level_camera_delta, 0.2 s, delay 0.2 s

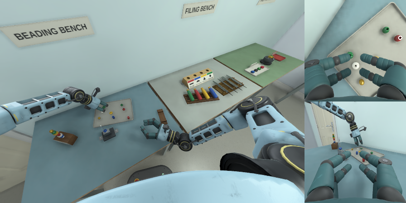R -41 519 229, -93 0 37, 37 1 93, 18, tips 19 -17 132, 19 17 131, -19 17 131, -19 -17 131. L -338 573 397, 17 93 33, 89 0 -46, 18, tips 19 17 109, 19 -17 109, -19 -16 109, -19 17 109. Base. Camera 617, 0 79 61, 100 0 0

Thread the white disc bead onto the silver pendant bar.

R500500500500500500501t500499500i500500500m500500500r500500500 L501507500500500500499t500500500i500500500m500500500r500500500 B500500500
